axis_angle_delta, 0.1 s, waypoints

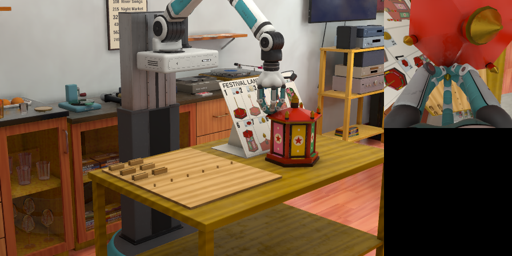R 670 -17 196, 1 0 -100, 30 -95 0, 7, tips 0 -11 145, 10 -3 144, 7 8 145, -8 9 145, -10 -6 145. Base. Camera 1928 -1527 605, -73 65 -24, 67 75 0

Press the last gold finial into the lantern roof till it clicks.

position: 0.0 0.0 0.4; rotation: 0.22 0.97 -0.10 0.4; gripper: 1.0; thumb: 0.0 1.8 -1.2; index: -2.6 0.8 -2.0; middle: -1.7 -2.2 -2.0; ring: 1.8 -2.3 -2.1; little: 2.6 1.2 -2.1
base: 0.0 0.0 0.0
